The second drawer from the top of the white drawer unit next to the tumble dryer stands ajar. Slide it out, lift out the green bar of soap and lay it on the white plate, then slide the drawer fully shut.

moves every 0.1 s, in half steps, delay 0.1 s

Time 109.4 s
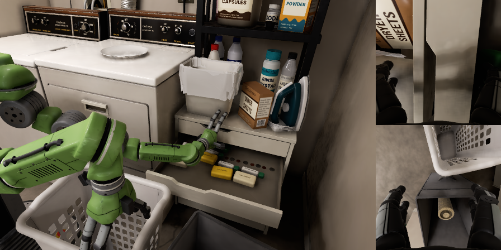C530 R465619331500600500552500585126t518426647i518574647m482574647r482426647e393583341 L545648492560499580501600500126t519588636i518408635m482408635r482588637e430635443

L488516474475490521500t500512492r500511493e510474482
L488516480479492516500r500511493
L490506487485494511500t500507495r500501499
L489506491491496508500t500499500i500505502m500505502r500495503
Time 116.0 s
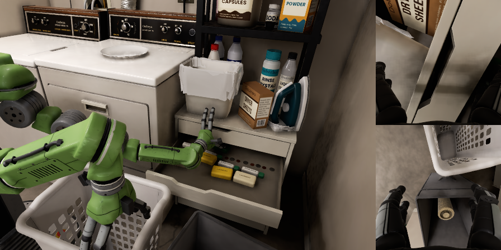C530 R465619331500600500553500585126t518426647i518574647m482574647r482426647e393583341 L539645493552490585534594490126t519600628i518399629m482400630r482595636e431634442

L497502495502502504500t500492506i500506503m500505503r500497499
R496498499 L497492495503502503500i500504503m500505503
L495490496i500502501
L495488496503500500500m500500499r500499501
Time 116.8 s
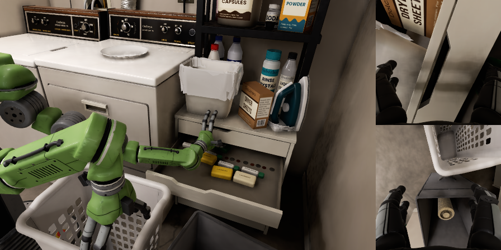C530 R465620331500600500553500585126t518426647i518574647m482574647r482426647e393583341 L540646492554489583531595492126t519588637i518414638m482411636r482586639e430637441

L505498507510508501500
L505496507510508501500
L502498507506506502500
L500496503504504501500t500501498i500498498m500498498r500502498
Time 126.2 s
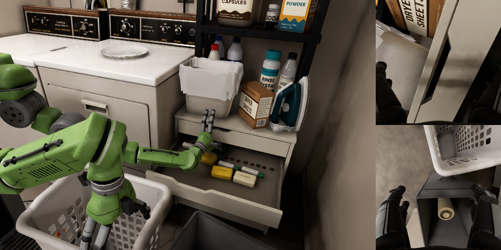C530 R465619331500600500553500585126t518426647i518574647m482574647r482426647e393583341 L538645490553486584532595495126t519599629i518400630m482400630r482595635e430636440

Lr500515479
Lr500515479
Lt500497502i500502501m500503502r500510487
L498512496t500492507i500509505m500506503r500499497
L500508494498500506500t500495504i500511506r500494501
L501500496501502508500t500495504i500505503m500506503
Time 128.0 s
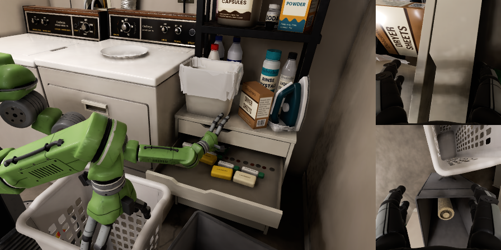C530 R465619331500600500553500585126t518426647i518574647m482574647r482426647e393583341 L550648489572489569513599502126t519580643i518420643m482420643r482579644e429638444

L516502503508516506500t500502499i500497499m500498499r500504498
L512500502506512505500
L504498501m500497499
L500500500502504501500t500506496i500493496m500493496r500507496
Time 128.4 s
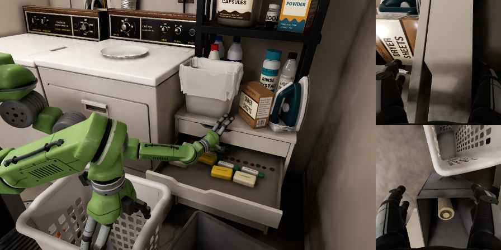C530 R465619331500600500553500585126t518426647i518574647m482574647r482426647e393583341 L554649489579489561509599506126t519580643i518420643m482420643r482580643e429637447

L497498500500502500500t500508494i500492494m500492494r500508494
L494500500497500500500t500507495i500493495r500507495
L494502500496498499500m500496497r500506496
L494506500496500499500r500506496
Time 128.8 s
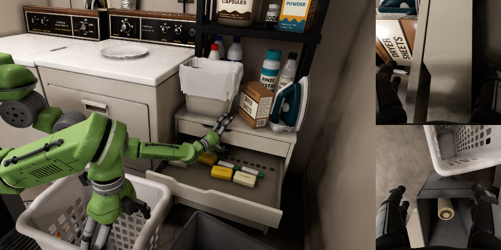C530 R465619331500600500552500585126t518426647i518574647m482574647r482426647e393583341 L554649490579489560509599505126t519587638i518413638m482413638r482584640e429636448

L496508502494500500500r500507496
L495508503t500501499r500509495
L494508500r500511494
Lt499502499r500512493
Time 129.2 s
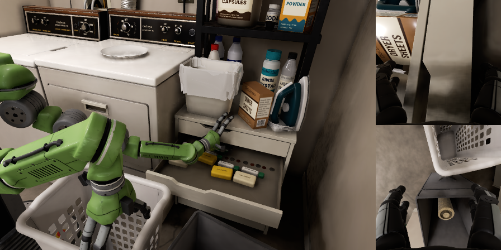C530 R465619331500600500553500585126t518426647i518574647m482574647r482426647e393583341 L554649490579491561510599503126t519588638i518412638m482411637r482582641e430635448

L494508498499498502500r500513492
L491508495r500514491
L489508491499496502500r500516491
L488510490497496503500r500516490
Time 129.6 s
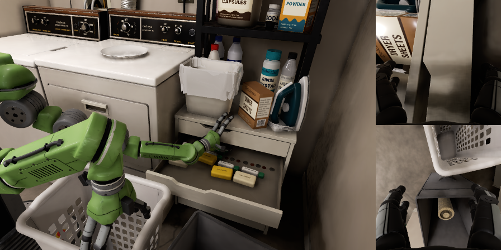C530 R465620331500600500552500585126t518426647i518574647m482574647r482426647e393583341 L554649490578491562510599503126t518589637i518412638m482411637r482582641e430634447

L489508488497496503500r500518489
L489510488497494503500t500499500r500518488
L489510488497494503500r500520487
L489510488497496503500
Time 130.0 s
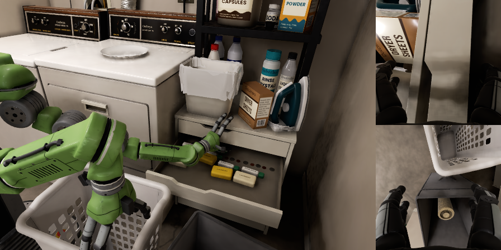C530 R465619331500600500552500585126t518426647i518574647m482574647r482426647e393583341 L553649488576491565509600503126t518589637i518412638m482411637r482583640e430635446

L491510489496496502500r500521486
L492510491496496502500r500522485
Lr500522484
L494514495497498503500r500522484
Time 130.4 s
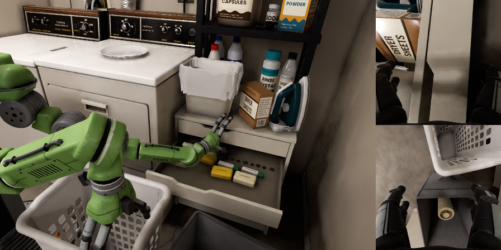C530 R465619331500600500553500585126t518426647i518574647m482574647r482426647e393583341 L552648487574491566509600503126t518588637i518412638m482411637r482585640e430635444

hold
Lr500523483
Lr500523483
L494514498t501499502i500502502m500503502r500511494
L494510498t501497503i500504503m500504503r500502499
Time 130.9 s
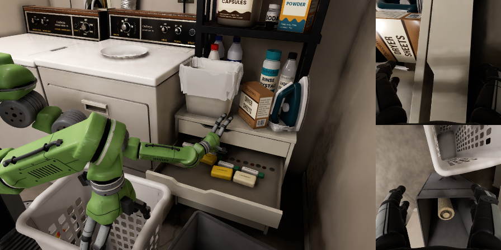C530 R465619331500600500553500585126t518426647i518574647m482574647r482426647e393583341 L552648487574491567509600503126t518588637i518412638m482411637r482586639e431633444

L494504498496500505500t500499501i500501501m500501501r500499500
L497494497t500493504i500512506m500511506r500491504
L497486497497500503500t500498501i500501500m500502501r500503498
L497480497i500499500
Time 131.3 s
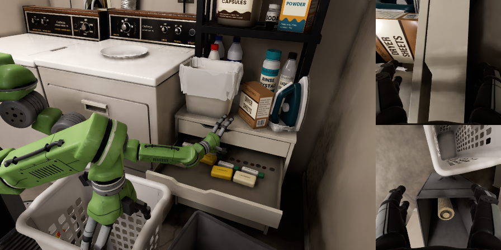C530 R465620331500600500553500585126t518426647i518574647m482574647r482426647e393583341 L552649486574494567506600502126t518584641i518418642m482418641r482579643e430636444

L496484499499498502500i500497499m500498499r500504498
L491488498496496499500m500499500r500502500
L487490494491494495500t500498502i500503502m500501501r500500501
L481490489482488490500t500496502i500506503m500504502r500497502
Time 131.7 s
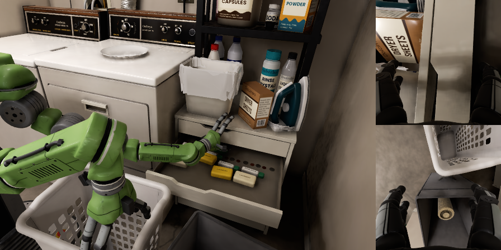C530 R465619331500600500552500585126t518426647i518574647m482574647r482426647e393583341 L552647486573496568506600499126t519584640i518416641m482416641r482584641e429636443

L474488484475482487500t500489505i500517507m500515506r500485506
L470488483472480484500t500499501i500502501m500501501r500497502
L470492483472480484500t500493503i500512504m500511504r500486505
L472492484473480482500t500500501i500496499m500498500r500502500
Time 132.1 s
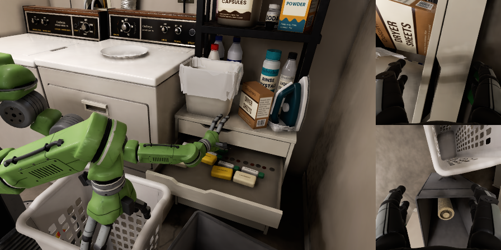C530 R465619331500600500553500585126t518426647i518574647m482574647r482426647e393583341 L547645483564502577517597483126t519578644i518425645m482424644r482577645e430635440

L472492484473480482500t500501500i500499500m500501501r500501500
L470494485473480482500t500503499i500498500m500499501r500502500
L472496487471480481500t500497502i500502501m500503502r500497501
L473498485473480480500t500494503i500507503m500508503
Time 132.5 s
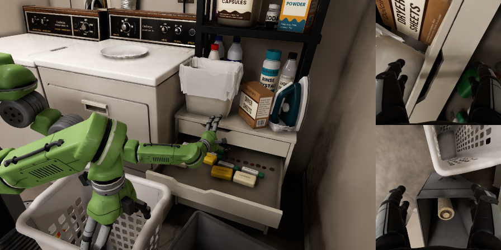C530 R465620331500600500553500585126t518426647i518574647m482574647r482426647e393583341 L542645480554511584533589468126t519578644i518426646m482425646r482575646e431632436

L473500488473480480500t500486505i500520505m500521505r500484505
L475502489474482478500t500495501i500502500m500502500r500497501
L477502491475482477500t500490503i500513503m500512503r500484504
L478506492475484477500t500504498i500493497m500493497r500504498
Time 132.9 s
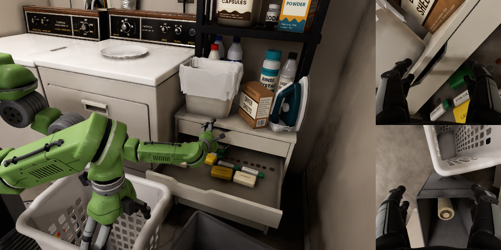C530 R465620331500600500553500585126t518426647i518574647m482574647r482426647e393583341 L537646478545520587551574457115t519567648i518436649m482437649r482566649e432628433

L481508494475484477500t500500498i500498497m500498497r500502497
L484514497477484475500t500501498r500504497
L487512497476486472500t500495499i500501499m500501499r500499499
L488514498476488472500m500501500r500498500
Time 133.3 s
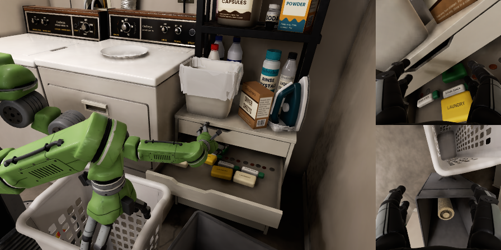C530 R465619331500600500553500585126t518426647i518574647m482574647r482426647e393583341 L534649477539527588569555453115t519566647i518435647m482435647r482565647e433625432

L492518501476488472500t500489501i500515502m500514502r500486502
L495516503478488471500t500499500i500502500m500501500r500499500
L496518502478490471500t500497501i500505501m500505501r500495501
L496520502478492471500t500485500i500522500m500523500r500477500
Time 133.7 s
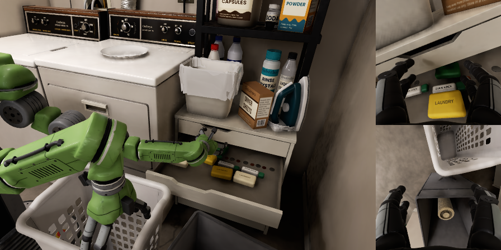C530 R465619331500600500553500585126t518426647i518574647m482574647r482426647e393583341 L533654477538534586582531452101t519560647i518442648m482441648r482559648e433626432

L499520504478492471500t500500499i500502500m500502500r500498500
L500520506476494472500t500506498i500492498m500492498r500507498
L502518504478496473500t500510499r500515498
L500516503481496479500
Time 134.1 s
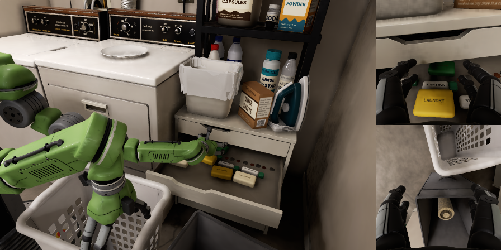C530 R465620331500600500553500585126t518426647i518574647m482574647r482426647e393583341 L534659477541540582588505453099t519559647i518444648m482444648r482556648e431631434

L500508503487498484500
L499500502
L497500500
hold
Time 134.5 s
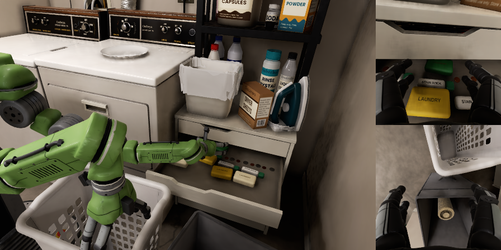C530 R465620331500600500553500585126t518426647i518574647m482574647r482426647e393583341 L535661478544542579589493454106t519561647i518439647m482439647r482561647e430635436

hold
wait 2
L498498499
hold
hold
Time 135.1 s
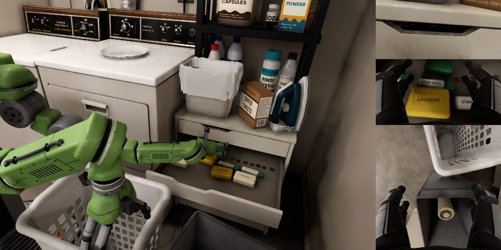C530 R465620331500600500553500585126t518426647i518574647m482574647r482426647e393583341 L535661478544542579589493454106t519561647i518439646m482439647r482561647e430634436

hold
L493502505500498503500
L492508509499496504500
L494512510499496504500
L498514512
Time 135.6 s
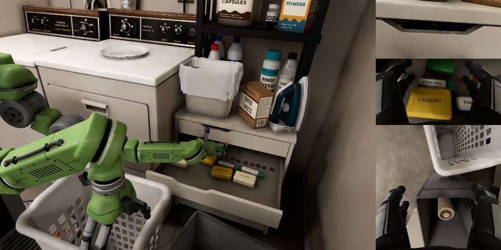C530 R465620331500600500553500585126t518426647i518574647m482574647r482426647e393583341 L534662479542543580589495456106t519561647i518439646m482439647r482561647e431633436

L504514514499502502500
L507514514497504500500
L510514516497504497500
L511512517497506497500
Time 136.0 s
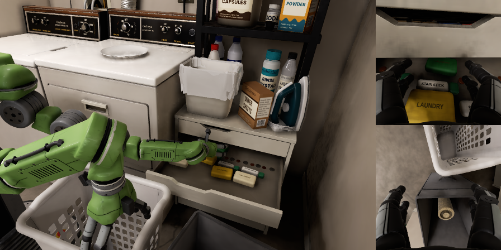C530 R465620331500600500553500585126t518426647i518574647m482574647r482426647e393583341 L536666482542544579589496455106t519561647i518439646m482439647r482561647e433628437

L510510519498508496500
L510510519498508496500e501488514
L507506519500506497500e504480514
L506500515501506496500e505482510
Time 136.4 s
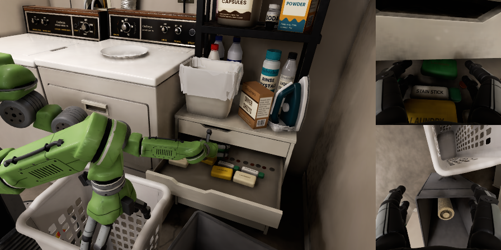C530 R465620331500600500553500585126t518426647i518574647m482574647r482426647e393583341 L539669486546544577587493451106t519561647i518439646m482439646r482561647e434624440

L501502514503506497500e505492510
L501498514e498494509
L498496509501502498500e500500506
Le499502502
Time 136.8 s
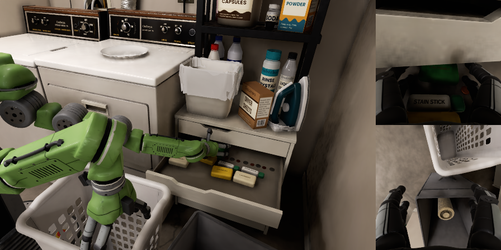C530 R465620331500600500553500585126t518426647i518574647m482574647r482426647e393583341 L541670489550543575585492448106t519561647i518439646m482439646r482561647e435621442

hold
hold
hold
hold
Lt500493500i500506500m500506500r500495500e493522499
